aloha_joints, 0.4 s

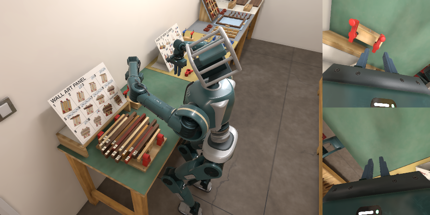R joints 98 69 -74 127 -73 106 -15, 331 -271 223, 0 0 -100, 97 -25 0, 18. L joints 99 -5 -97 51 -78 90 -21, 540 -55 161, 0 0 -100, -97 -24 0, 40. Torso joints 321. Base. Camera -152 886 1059, 34 -65 -68, -88 -47 1
[1.735, -0.093, -1.686, 0.884, -1.366, 1.574, -0.358, 0.37, 1.716, 1.209, -1.295, 2.223, -1.270, 1.858, -0.256, 0.17, 0.321, 0.000, 0.000, 0.000]

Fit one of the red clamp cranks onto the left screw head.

[1.646, -0.094, -1.736, 0.897, -1.416, 1.496, -0.348, 0.37, 1.716, 1.210, -1.295, 2.224, -1.270, 1.858, -0.256, 0.17, 0.321, 0.000, 0.000, 0.000]
